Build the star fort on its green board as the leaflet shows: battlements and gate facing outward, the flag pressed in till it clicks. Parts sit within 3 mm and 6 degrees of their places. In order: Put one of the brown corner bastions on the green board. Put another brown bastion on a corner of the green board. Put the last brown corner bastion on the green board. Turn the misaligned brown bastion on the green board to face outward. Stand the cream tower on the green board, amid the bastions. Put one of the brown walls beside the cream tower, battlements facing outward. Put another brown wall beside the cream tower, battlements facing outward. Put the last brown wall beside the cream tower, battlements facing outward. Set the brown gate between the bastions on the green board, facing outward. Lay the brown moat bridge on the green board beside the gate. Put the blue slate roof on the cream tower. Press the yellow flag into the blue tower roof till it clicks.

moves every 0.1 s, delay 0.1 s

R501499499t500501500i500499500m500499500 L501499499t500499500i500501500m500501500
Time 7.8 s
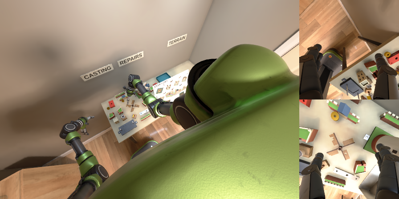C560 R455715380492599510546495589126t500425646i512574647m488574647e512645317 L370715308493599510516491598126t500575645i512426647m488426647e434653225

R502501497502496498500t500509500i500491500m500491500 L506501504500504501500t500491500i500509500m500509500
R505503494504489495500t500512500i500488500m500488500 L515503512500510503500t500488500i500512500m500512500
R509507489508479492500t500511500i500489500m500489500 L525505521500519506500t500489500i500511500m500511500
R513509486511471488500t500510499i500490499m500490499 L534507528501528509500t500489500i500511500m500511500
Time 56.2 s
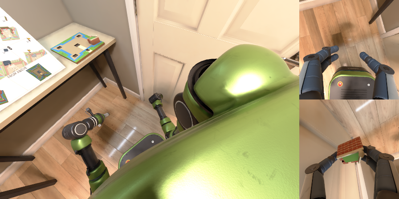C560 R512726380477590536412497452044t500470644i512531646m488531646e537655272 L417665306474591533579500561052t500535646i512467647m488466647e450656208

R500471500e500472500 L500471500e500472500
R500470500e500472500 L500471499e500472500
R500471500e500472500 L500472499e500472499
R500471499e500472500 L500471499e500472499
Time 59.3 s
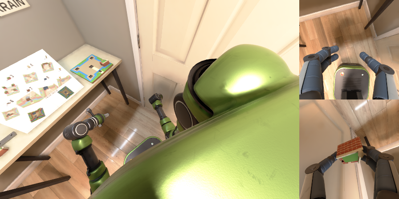C560 R512728380477590536412497452044t500470645i512531646m488530646e537655273 L416666306474591534579500561052t500535646i512467647m488466647e450655207

R501471500e500474500 L501472499e500475501
R500467499t500517496e500473499 L500468499e499473502
R500466499e501472499 L500466500e498473503
R500469499e500472500 L500468500e499472502
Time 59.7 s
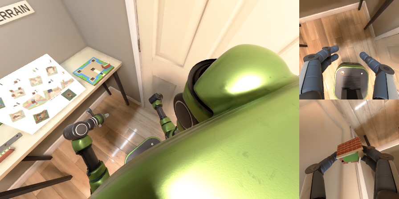C560 R512727380477590536412497452044t500469645i512531646m488530646e537654272 L417665306474591534579500561052t500535646i512467647m488466647e450655208

R500470499e500472500 L500470499e500472501
R500471499e500472500 L500472499e500472500
R500471500e500472500 L500472499e500472499
R500471499e500472501 L500472499e500472499
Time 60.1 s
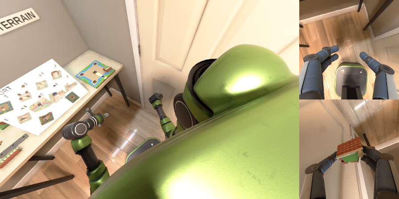C560 R512726380477590536412497452044t500469645i512531646m488530646e537655272 L416664306474591534579500561052t500535646i512467647m488466647e450656208

R500471500e500472501 L501471499e500472500
R500471499e500472500 L501471499e500472500
R500470499e500472500 L501470499e500472500
R501471499e500472500 L500471499e500472500
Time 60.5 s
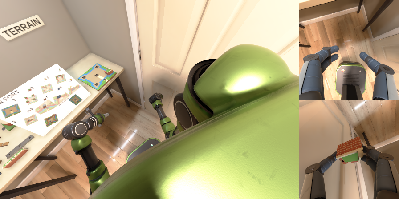C560 R512726380477590536412497452044t500469645i512531646m488530646e537654272 L417664306474591533579500561052t500535646i512467647m488466647e450655208

R501471499e500472500 L500471499e500472500
R501472500e500472501 L500472499e500472500
R500471500e500472500 L500471499e500472500
R500471500e500472501 L500472499e500472500
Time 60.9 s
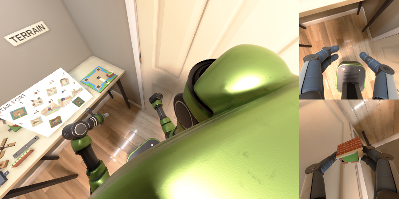C560 R512726380477590536412497452044t500469645i512531646m488530646e537655272 L417664306474591533579500561052t500535646i512467647m488466647e450656208

R500472499e500472500 L500472499e500472499
R500471499e500472500 L500472499e500472500
R500472499e500472500 L501472499e500472499
R500471499e500472500 L501471499e500472500
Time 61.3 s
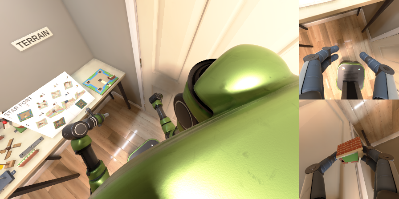C560 R512726380477590536412497452044t500469645i512531646m488530646e537654272 L416664306474591533579500561052t500535646i512467647m488466647e450655208

R500470499e500472500 L501471499e500472500
R500471499e500472500 L500472499e500472500
R501471499e500472500 L500472499e500472500
R501472499e500472501 L500472499e500472500
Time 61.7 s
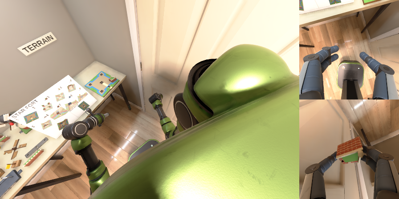C560 R512726380477590536412497452044t500469645i512531646m488530646e537654272 L417664306474591533579500561052t500535646i512467647m488466647e450655208

R501472499e500472501 L500472499e500472500
R500471499e500472501 L500471499e500472500
R500471500e500472501 L500471499e500472500
R500471500e500472501 L501471499e500472500
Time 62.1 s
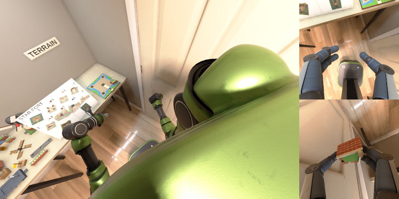C560 R512726380477590536412497452044t500469645i512531646m488530646e537654272 L416665306474591533579500561052t500535646i512467647m488466647e450655208

R500472499e500472501 L501472499e500472500
R500472499e500472500 L501472499e500472500
R500471499e500472500 L500471499e500472500
R501470499e500472500 L500471499e500472500
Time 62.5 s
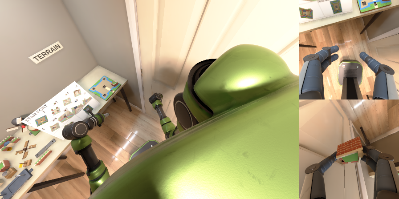C560 R512726380477590536412497452044t500469645i512531646m488530646e537654272 L417665306474591533579500561052t500535646i512467647m488466647e450655208

R501471499e500472500 L500472499e500472500
R501474499e500472501 L500475499e501472498
R500479499e499473502 L501479499e502473497
R500483499e499479502 L501483499e501479497
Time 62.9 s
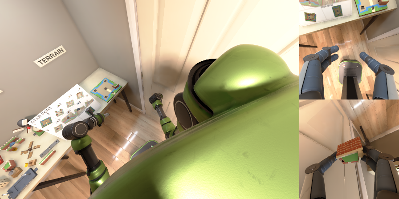C560 R512727380477590536412497452044t500469645i512531646m488530646e537655272 L417665306474591533579500561052t500535646i512467647m488466647e450656208

R500488499e500486501 L501488499e501486498
L500492499
hold
hold
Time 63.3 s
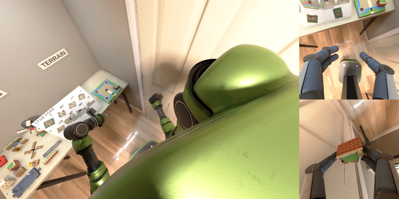C560 R512728380477590536412497452044t500469645i512531646m488530646e537656273 L417666306474591533579500561052t500535646i512467647m488466647e450656207

hold
hold
B502501501
B507503504
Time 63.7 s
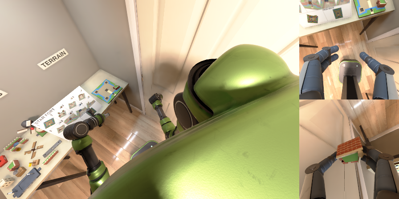C560 R512728380477590536412497452044t500469645i512531646m488530646e537656273 L416666306474591533579500561052t500535646i512467647m488466647e450656208

B515508510
B525514517
B534519524
B542524529
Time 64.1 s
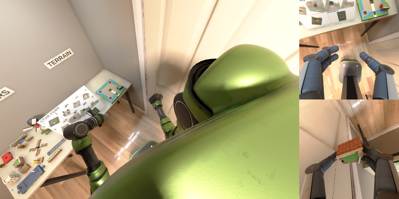C560 R511728381477590536413497452044t500469645i512531646m488530646e535656273 L415665306473590534579501561052t500535646i512467647m488466647e448656208

L495502501 B549528533
R498499500 B553530536
B556532539
B557533540
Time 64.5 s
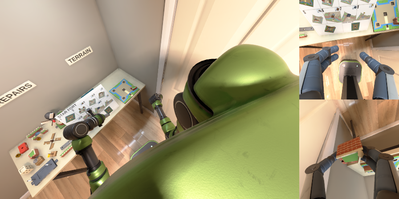C561 R512728380477590536412497452044t500469645i512531646m488530646e537655272 L416666306474591533579500561052t500535646i512467647m488466647e450656207

B557533540
B555532539
B552530537
B547527533
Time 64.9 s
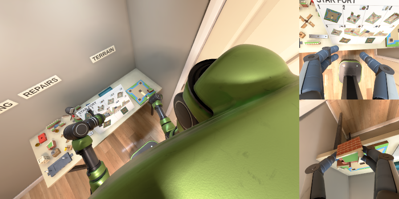C561 R512728380477591536412497452044t500469645i512531646m488530646e538655272 L417666306474591533579500561052t500535646i512467647m488466647e451656207

B541523528
B533519523
B525514517
B515508511
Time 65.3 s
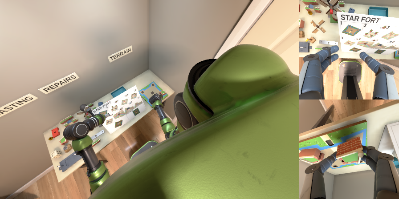C561 R513728380478591536412498452044t500469645i512531646m488530646e539655271 L418666305474591533579500561052t500535646i512467647m488466647e452656206

hold
hold
B500500500
R501501500
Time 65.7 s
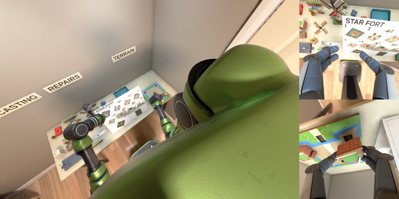C560 R512728380477590536412497452044t500469645i512531646m488530646e537655272 L417666306474590534579500561052t500535646i512467647m488466647e450656207

R497504501
R496505501
R497506500
R499506499
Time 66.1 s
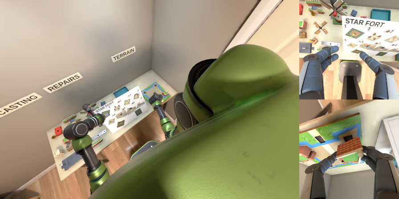C560 R512729380477591536412497452044t500469645i512531646m488530646e538656273 L417666306474591533579500561052t500535646i512467647m488466647e450656207

R500506498501500500500
R500506498
R499506499
R499507500500500499500
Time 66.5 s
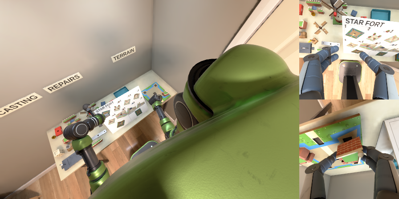C560 R511732380477590537412498452044t500469645i512531646m488530646e537656274 L417666306474591534579500561052t500535646i512467647m488466647e450656208

R498507500
R498507499
R499507498
R500506498
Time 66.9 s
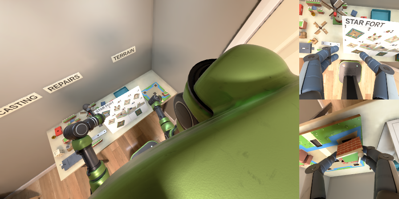C560 R511734380478591536412498452044t500469645i512531646m488530646e537656275 L417666306474591533579500561052t500535646i512467647m488466647e450656207

R501506499
R500506499
R500507500
R500506500
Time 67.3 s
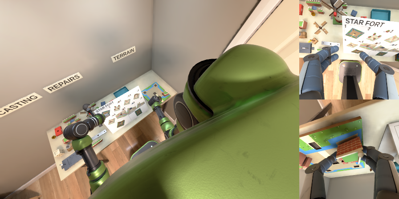C560 R511736380478590537413499452044t500469645i512530646m488530646e536656276 L417666306474591533579500561052t500535646i512467647m488466647e450656208

R500507499
R500499499500500500500
hold
hold
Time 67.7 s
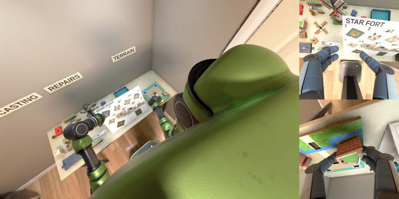C560 R511736381478590537413499452044t500469645i512530646m488530646e536656276 L417666306474591534579500561052t500535646i512467647m488466647e450656208

hold
hold
hold
R501498499
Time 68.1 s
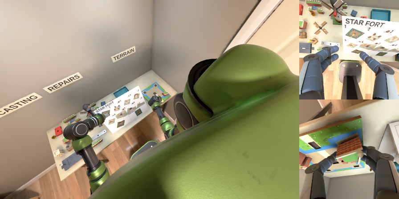C560 R511736380478590537413499452044t500469645i512530646m488530646e536656276 L417666306474591533579500561052t500535646i512467647m488466647e450656208

R501496499
R501495499
R500495499
hold
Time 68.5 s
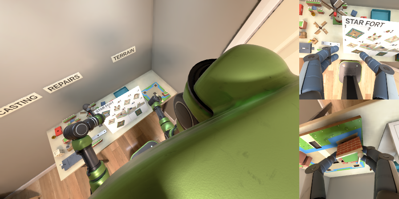C560 R511735380478590537412499452044t500469645i512530646m488530646e537656275 L417666306474591533579500561052t500535646i512467647m488466647e450656207

R500498499
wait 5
R501499498
hold
hold
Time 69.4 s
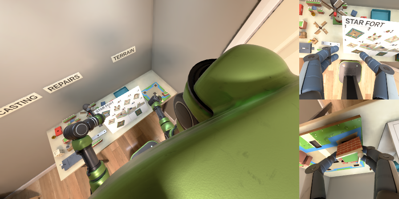C560 R511735380478590537413499452044t500469645i512530646m488530646e537656275 L417666306474591533579500561052t500535646i512467647m488466647e450656207

hold
R501500499
R503500498500500499500
R504500497501501499500
R504502497
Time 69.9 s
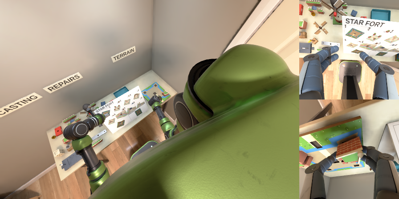C560 R512735380479590537412499452044t500469645i512530646m488530646e537656274 L417666306474591533579500561052t500535646i512467647m488466647e450656207

R502504498
R501506499
R501507499
R500507499
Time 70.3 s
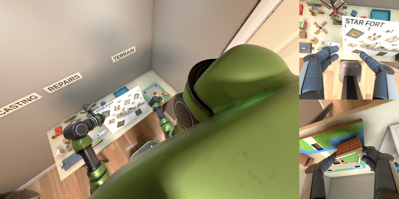C560 R512736380479590538412500452044t500469645i512530646m488530646e537656274 L417666306474591533579500561052t500535646i512467647m488466647e450656208

hold
hold
hold
R501501499
Rt500513497i500489497m500489497
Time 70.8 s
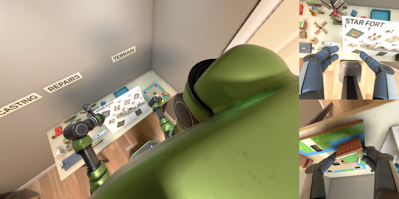C560 R512738380479590538412500452044t500469645i512530646m488530646e537656275 L417666306474591533579500561052t500535646i512467647m488466647e450656208

Rt500505499i500496499m500496499
Rt500499500i500501500m500501500
Rt500498500i500502500m500502500
Rt500497500i500503500m500503500
Rt500496500i500504500m500504500
Rt500495500i500504500m500505500
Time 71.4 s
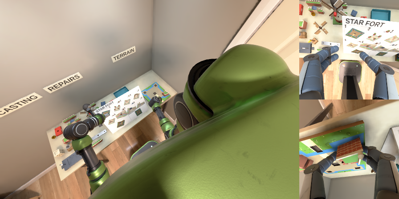C560 R512738380479590538412500452050t500466645i512533646m488533646e537656275 L417666306474591533579500561052t500535646i512467647m488466647e450656207

Rm500504501
Ri500502501
hold
R500497499
R500485499t500500501
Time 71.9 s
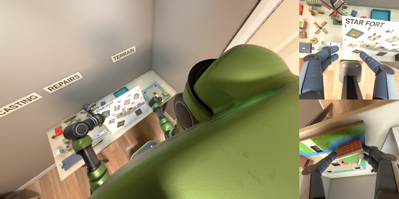C560 R512738380479590538412500452058t500462645i512537647m488537647e537656275 L417666306474591533579500561052t500535646i512467647m488466647e450656208

R504472499500501500500
R519463500500505500500
R538462501500510500500t500499500i500501500m500501500
R556471503500516500500
